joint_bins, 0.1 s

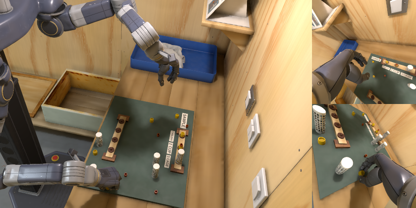R joints 84 39 -88 100 59 -68 -35, 443 -243 32, 0 0 -100, 73 68 0, 19, tips 15 29 124, 24 63 125, 6 64 125, -10 40 66, -21 39 59. L joints 9 108 -89 66 73 -105 104, 585 68 333, 1 -9 -100, -63 -78 6, 28, tips 15 -25 124, 24 -68 125, 6 -69 125, -10 -40 66, -22 -39 60. Torso joints 653. Base. Camera 624 -722 996, -6 70 -71, 98 18 10

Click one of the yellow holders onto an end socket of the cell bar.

128 128 128 128 128 128 128 32 128 128 128 128 127 128 128 127 128 128 128 128 128 128 128 128 128 128 128 128 128 128 75 128 128 128 128 128 128 128 128 128 128 128 128 128 128 128 128 128 128 128
